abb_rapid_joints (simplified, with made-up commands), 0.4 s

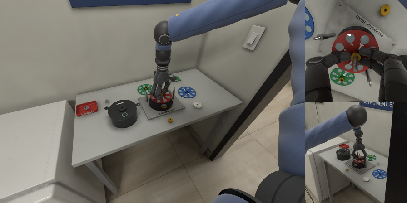R joints 124 36 -127 115 -65 18 36, 696 -212 79, -1 -1 -100, -62 78 0, 21, tips 0 -25 158, 15 17 161, -15 20 160. Torso joints 588. Base. Head -13 43. Camera 137 -25 569, 71 -17 -68, -23 -97 0
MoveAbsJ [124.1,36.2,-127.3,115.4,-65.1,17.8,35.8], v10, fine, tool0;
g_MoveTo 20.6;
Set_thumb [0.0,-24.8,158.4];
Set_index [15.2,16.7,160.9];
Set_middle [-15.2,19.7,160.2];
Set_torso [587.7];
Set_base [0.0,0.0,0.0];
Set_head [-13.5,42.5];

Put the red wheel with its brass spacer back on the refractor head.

MoveAbsJ [120.6,36.8,-126.0,115.4,-65.5,14.7,35.7], v80, fine, tool0;
g_MoveTo 5.6;
Set_thumb [0.0,-20.4,156.9];
Set_index [15.2,11.7,158.5];
Set_middle [-15.2,15.2,158.2];
